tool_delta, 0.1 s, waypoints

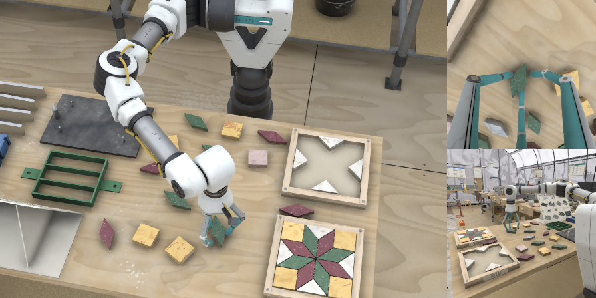R -26 1430 832, 0 100 0, -100 0 -2, 45, tips 0 -29 200, 25 15 201, -25 15 200. Base. Camera 1446, 0 79 61, 100 1 0

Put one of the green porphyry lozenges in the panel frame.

R500500500500500502480t500505499i494496499m505496499
